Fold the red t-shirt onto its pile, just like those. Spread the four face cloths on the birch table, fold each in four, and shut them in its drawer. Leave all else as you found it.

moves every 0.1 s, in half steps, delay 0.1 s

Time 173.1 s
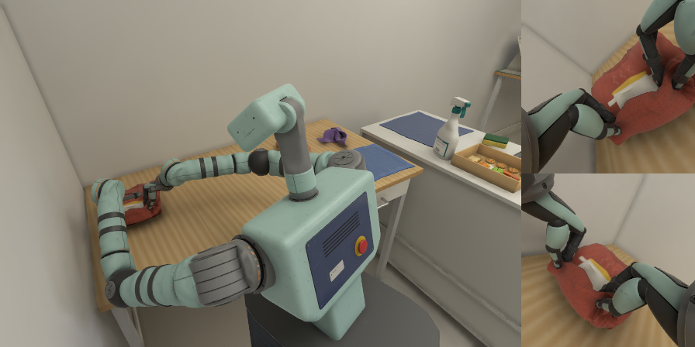C533 R392671459469592478426491567005t513529605i518543606m504550603e496634468 L370671444497600504566505425001t513472606i518459605m502459605e413658363

Ri496474485
Rm501493497
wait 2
R502494504501500502500 L500492500501500502500
R503484505502500504500 L499482503502500504500
R502474508504500503500 L497474504503498505500
R502466510504500505500 L496468506504498505500
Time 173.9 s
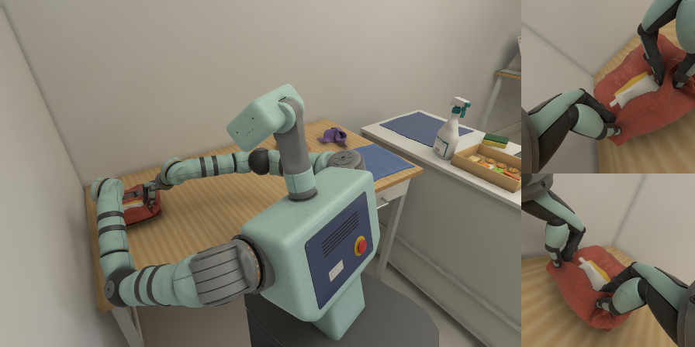C533 R391669460468592479427490567004t513529605i518543606m504549603e497634469 L369669445496600505566506425001t513472606i518459605m502459605e413657363

R502464510504500505500 L496464506504500505500
R501464511504498505500 L497462508505500506500
R501464511506498504500 L494464512505500506500
R500464513507496506500 L493466512504500505500
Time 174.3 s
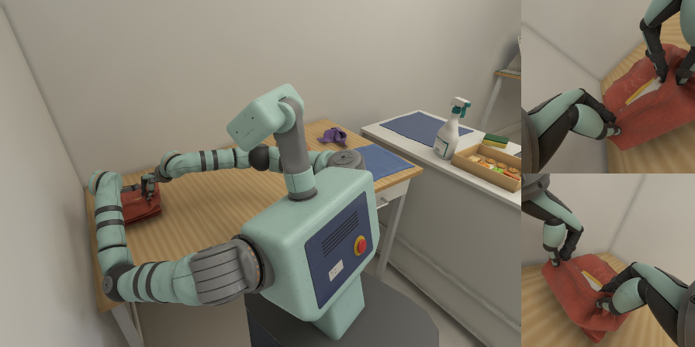C533 R391662462465592482427485566004t513529604i518543606m504549603e497631471 L368662447492599508566512426001t513472606i518458605m502459605e412655364

R498466514507494506500 L495468513506498504500
R499470512506494504500 L495470513506498504500
R498474510506494504500 L497472512504498505500
R500478509506496504500 L498478510
